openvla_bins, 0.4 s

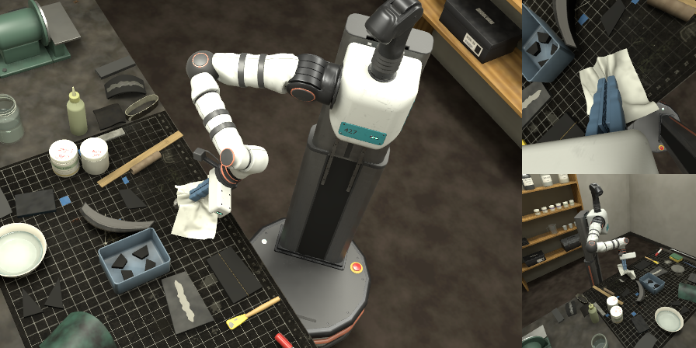R -170 53 1796, -71 43 56, -3 -81 58, 2. Camera 1588, 12 -58 -80

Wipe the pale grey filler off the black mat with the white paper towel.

106 123 163 126 130 146 1
